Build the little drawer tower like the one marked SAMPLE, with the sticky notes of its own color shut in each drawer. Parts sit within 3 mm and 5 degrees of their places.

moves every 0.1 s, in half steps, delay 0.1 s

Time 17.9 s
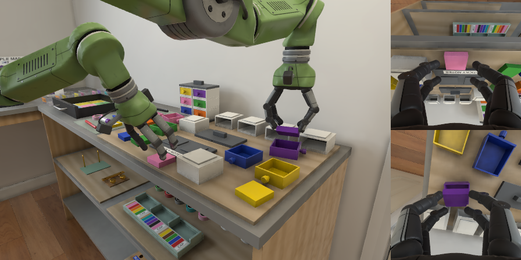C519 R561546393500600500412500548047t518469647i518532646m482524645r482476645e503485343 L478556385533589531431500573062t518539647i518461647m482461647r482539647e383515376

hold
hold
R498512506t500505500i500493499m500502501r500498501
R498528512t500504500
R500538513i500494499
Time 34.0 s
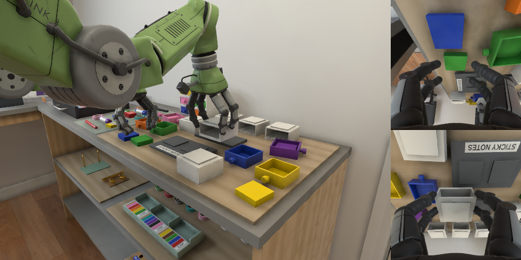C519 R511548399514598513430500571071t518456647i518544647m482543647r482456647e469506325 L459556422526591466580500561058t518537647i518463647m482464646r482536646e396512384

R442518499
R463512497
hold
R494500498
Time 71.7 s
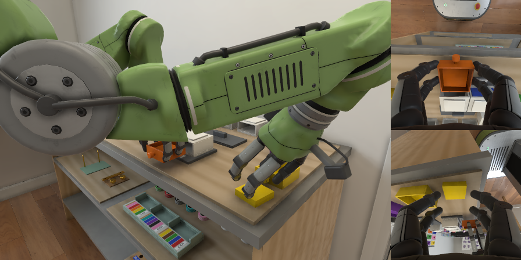C519 R530556345471586541418500443056t518464647i518536647m482536647r482464647e472510306 L482557381509599509430500571062t518539647i518461647m482461647r482539647e404520375

Le498480501
L498498501
hold
hold
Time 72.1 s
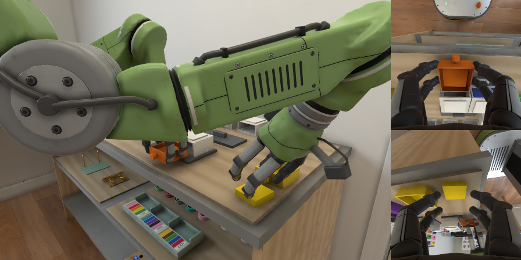C519 R530556345471586541418500443056t518464647i518536647m482536647r482464647e472510306 L482558382509599509430500571062t518539647i518461647m482461647r482539647e404520375

hold
hold
hold
R498498501 L498500501
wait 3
L500498506500504500500
L505498510
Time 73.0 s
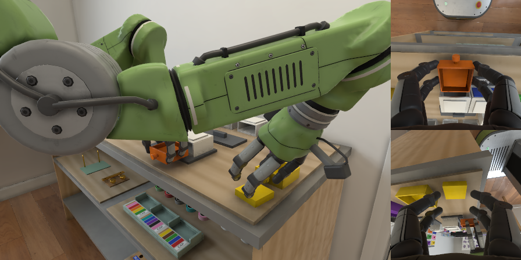C519 R530556345471586541418500443056t518464647i518536647m482536647r482464647e472510306 L483558382509599509431500572062t518539647i518461647m482461647r482539647e404520375

L507498511500502500500
L505500510
L507500511
L509498511
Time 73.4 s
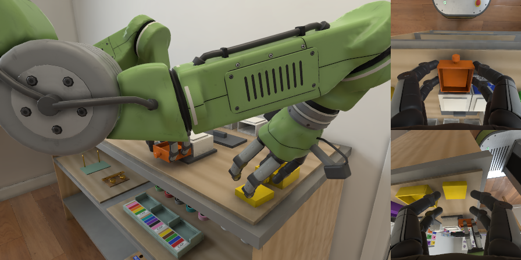C519 R530556345471586541418500443056t518464647i518536647m482536647r482464647e472510306 L485558385509599508431500573062t518539647i518461647m482461647r482539647e406519376

L511498512
L511500512
L511498512
L508498509
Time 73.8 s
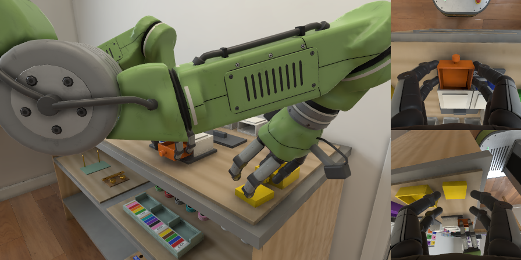C519 R530556345471586541418500443056t518464647i518536647m482536647r482464647e472510306 L487558387509599508431500573062t518539647i518461647m482461647r482539647e408519376

hold
L498498501
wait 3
L498500499t500497500i500504500m500504500r500496500
L498502499t500501500i500501500m500501500r500499500
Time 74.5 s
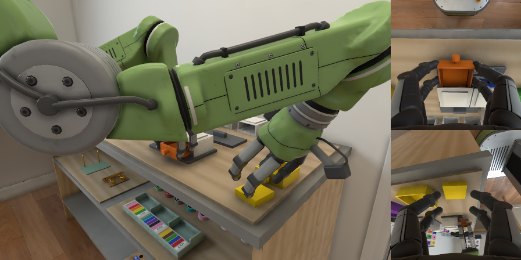C519 R530556345471586541418500443056t518464647i518536647m482536647r482464647e472510306 L488558388509599509431500573062t518539647i518461647m482461647r482539647e409519376

Li500499500m500499500r500501500
Lt500502500i500498500m500498500r500502500
Lt500502500i500497500m500497500r500502500
L496500499t500503500i500497500m500497500r500503500
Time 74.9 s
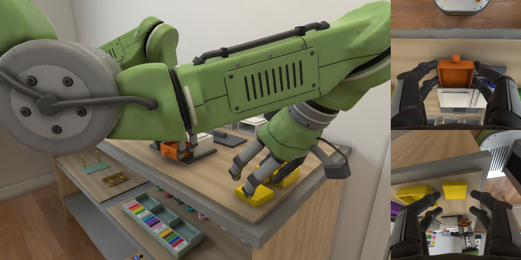C519 R530556345471586541418500443056t518464647i518536647m482536647r482464647e472510306 L488558388509599509431500573066t518541647i518459647m482459647r482541647e409519376

L488500490499500502500t500505500i500496500m500496500r500505500
L477500480r500504500
L460502465498500501500t500502500
L448504451497500503500
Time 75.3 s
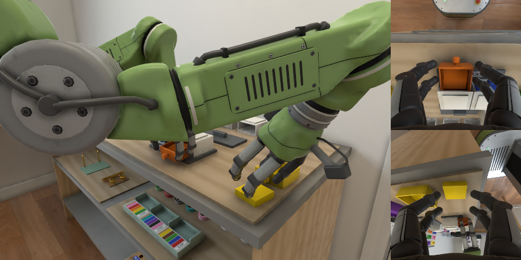C519 R530556345471586541418500443056t518464647i518536647m482536647r482464647e472510306 L485558385508599508431500573074t518545647i518455647m482456647r482545647e405520375

L453506448497500503500
L468510453497500503500
L497516453
L522520456
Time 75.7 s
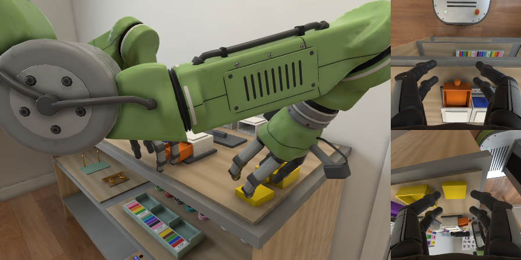C519 R530556345471586541418500443056t518464647i518536647m482536647r482464647e472510306 L477560375506600507431499573075t518545647i518455647m482455647r482545647e400520374

R498498499 L525516466
L518510476
L512504489
L506500500
